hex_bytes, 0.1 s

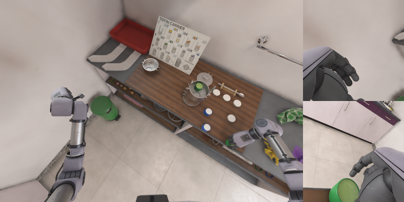R 531 803 19, 0 100 0, -89 0 -45, 40, tips 15 9 124, 24 84 126, 5 43 74, -11 40 66, -27 38 59. L -471 621 268, -18 97 18, 68 26 -69, 32, tips 15 -23 124, 23 -71 125, 5 -71 125, -13 -71 121, -33 -71 109. Base. Camera 856, 0 93 36, 100 0 0

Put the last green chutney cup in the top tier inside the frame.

7FF802806800800800952800800800800800800800800800800800800800800800800800800800800800AA5800800800800800800800800800800800800800800800800800800
